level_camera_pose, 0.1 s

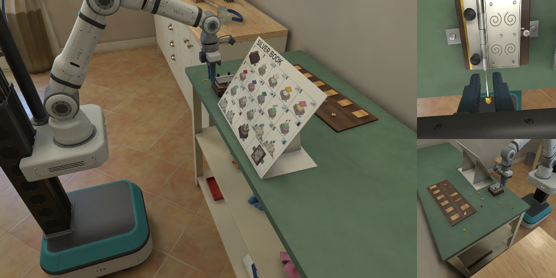R 11 590 1105, 5 100 1, 31 -1 -95, 16. Base. Camera 1506, 0 64 77, 100 1 0
R503647526505600501531499405016 B500500500

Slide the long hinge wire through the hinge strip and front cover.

R498648525
